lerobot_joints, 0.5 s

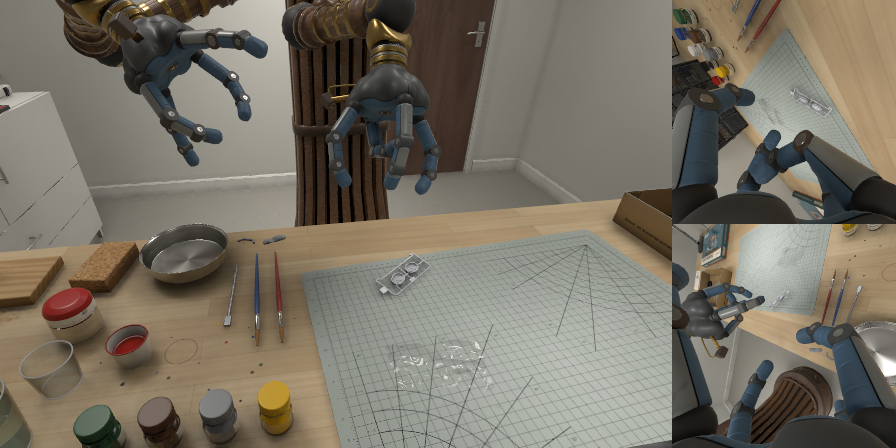R joints 70 66 -72 100 99 -75 152, 725 -316 253, 29 66 -69, -49 -52 -70, 195, tips 0 -141 158, 37 0 179, 0 140 161, -37 0 179. L joints -73 70 83 98 -50 -71 -13, 799 -75 168, 56 -13 -82, -82 -22 -53, 0, tips 0 -35 124, 67 0 179, 0 -20 179, -67 0 179. Torso joints 376. Camera 1332 -232 434, -84 12 -54, 15 99 -1
{"right_j1.pos": 69.6, "right_j2.pos": 66.2, "right_j3.pos": -72.3, "right_j4.pos": 100.4, "right_j5.pos": 98.7, "right_j6.pos": -75.1, "right_j7.pos": 151.9, "right_grip.pos": 100, "right_thumb_x.pos": 0.0, "right_thumb_y.pos": -141.4, "right_thumb_z.pos": 158.0, "right_index_x.pos": 37.4, "right_index_y.pos": 0.0, "right_index_z.pos": 179.0, "right_middle_x.pos": 0.0, "right_middle_y.pos": 140.0, "right_middle_z.pos": 160.6, "right_ring_x.pos": -37.4, "right_ring_y.pos": 0.0, "right_ring_z.pos": 179.0, "left_j1.pos": -73.2, "left_j2.pos": 70.0, "left_j3.pos": 82.6, "left_j4.pos": 98.1, "left_j5.pos": -50.2, "left_j6.pos": -70.7, "left_j7.pos": -13.3, "left_grip.pos": 0, "left_thumb_x.pos": 0.0, "left_thumb_y.pos": -34.8, "left_thumb_z.pos": 123.5, "left_index_x.pos": 67.1, "left_index_y.pos": -0.2, "left_index_z.pos": 179.1, "left_middle_x.pos": 0.0, "left_middle_y.pos": -20.1, "left_middle_z.pos": 178.9, "left_ring_x.pos": -66.6, "left_ring_y.pos": -0.1, "left_ring_z.pos": 179.1, "t1.pos": 375.9}

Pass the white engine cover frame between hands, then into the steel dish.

{"right_j1.pos": 70.4, "right_j2.pos": 66.6, "right_j3.pos": -71.1, "right_j4.pos": 98.2, "right_j5.pos": 100.1, "right_j6.pos": -77.2, "right_j7.pos": 149.5, "right_grip.pos": 100, "right_thumb_x.pos": 0.0, "right_thumb_y.pos": -141.7, "right_thumb_z.pos": 158.2, "right_index_x.pos": 37.7, "right_index_y.pos": 0.0, "right_index_z.pos": 178.5, "right_middle_x.pos": 0.0, "right_middle_y.pos": 140.3, "right_middle_z.pos": 160.3, "right_ring_x.pos": -37.7, "right_ring_y.pos": 0.0, "right_ring_z.pos": 178.5, "left_j1.pos": -74.4, "left_j2.pos": 66.2, "left_j3.pos": 80.2, "left_j4.pos": 88.0, "left_j5.pos": -70.7, "left_j6.pos": -59.9, "left_j7.pos": 16.7, "left_grip.pos": 0, "left_thumb_x.pos": 0.0, "left_thumb_y.pos": -35.0, "left_thumb_z.pos": 123.0, "left_index_x.pos": 67.5, "left_index_y.pos": -0.2, "left_index_z.pos": 179.1, "left_middle_x.pos": 0.0, "left_middle_y.pos": -20.5, "left_middle_z.pos": 179.3, "left_ring_x.pos": -66.9, "left_ring_y.pos": -0.1, "left_ring_z.pos": 179.1, "t1.pos": 375.4}
